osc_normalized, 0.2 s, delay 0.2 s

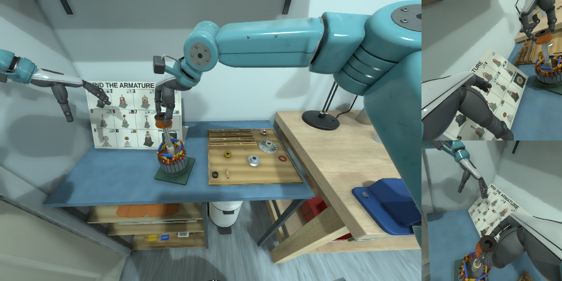R 556 47 1077, -15 33 -93, 91 42 0, 24, tips 16 20 124, 16 72 125, 7 45 62. L 667 290 1067, -5 -14 -99, -68 73 -7, 96, tips 15 12 123, 21 -106 124, 4 -106 125. Base. Head -12 42. Camera 177 -17 1302, 73 -15 -67, -21 -98 0

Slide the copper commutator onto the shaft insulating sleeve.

[0.001, 0.000, -0.089, 0.000, 0.000, 0.000, 0.81, 0.000, 0.000, 0.000, 0.000, 0.000, 0.000, 0.000, 0.000, 0.000, 0.000, 0.000, 0.000, 0.000, 0.000, 0.000, -1.00, 0.000, 0.000, 0.000, 0.000, 0.000, 0.000, 0.000, 0.000, 0.000, 0.000, 0.000, 0.000, 0.000, 0.000]
